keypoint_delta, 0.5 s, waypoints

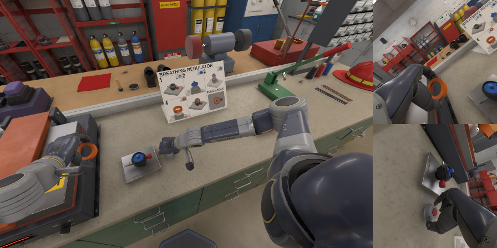R -84 626 386, -3 92 38, -100 0 -9, 30, tips 15 16 125, 15 78 125, 6 44 74, -10 40 67, -21 39 60. L -345 431 271, -8 91 40, 24 41 -88, 53, tips 15 -12 124, 23 -79 125, 6 -79 126, -10 -43 56, -22 -42 51. Base. Head -22 47. Camera 652, 0 73 68, 100 0 0

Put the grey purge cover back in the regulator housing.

R501500500474500498522500502t501516498i501485498m500500497r500500497l500500498 L500499500497495512503507487t502480497i499510499m500511497r500501500l500500500 B500500500
